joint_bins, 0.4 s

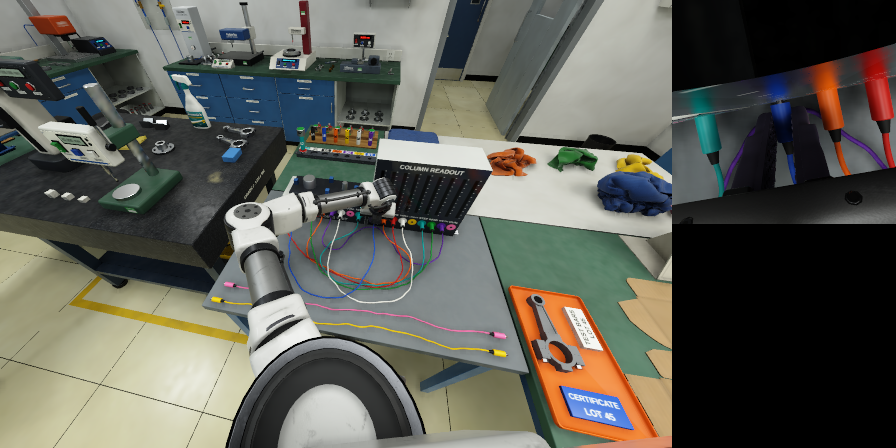R joints -29 84 99 98 -62 -69 -59, 812 -197 58, 39 -10 -92, -26 -96 -1, 14. Torso joints 680. Base. Camera 248 -6 670, 67 -5 -74, -8 -100 0

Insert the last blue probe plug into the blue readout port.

127 128 128 130 129 128 127 0 128 128 128 128
